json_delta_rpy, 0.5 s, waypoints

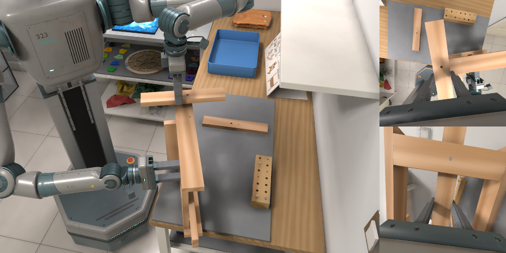R 620 193 949, 45 90 0, 0 0 -100, 50. L 455 253 1127, 1 0 -100, 89 -46 1, 50. Base. Camera 1185 -159 1818, -60 37 -71, 54 84 -1

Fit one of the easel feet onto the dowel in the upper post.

{"right": {"position": {"x": -0.2, "y": -0.1, "z": 1.7}, "rotation": {"roll": 0.1, "pitch": -0.2, "yaw": 0.0}, "grip": 0.31}, "left": {"position": {"x": -2.5, "y": 0.8, "z": -23.3}, "rotation": {"roll": 0.1, "pitch": 0.2, "yaw": -0.1}, "grip": 0.31}}
